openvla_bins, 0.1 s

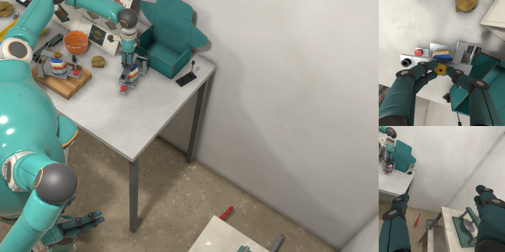R -294 228 1366, 72 -47 51, 66 24 -71, 126, tips 0 -75 146, 12 74 147, -12 74 147. L -240 -261 1981, -7 56 83, 18 -81 56, 15, tips 0 16 144, 12 -16 146, -12 -16 146. Base. Camera 1629, 10 -56 -83

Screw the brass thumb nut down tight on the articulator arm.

128 128 128 128 128 128 255 128 128 128 128 128 128 128 128 128 128 129 129 127 135 138 1 128 128 128 128 129 128 128 129 128 128 128 128
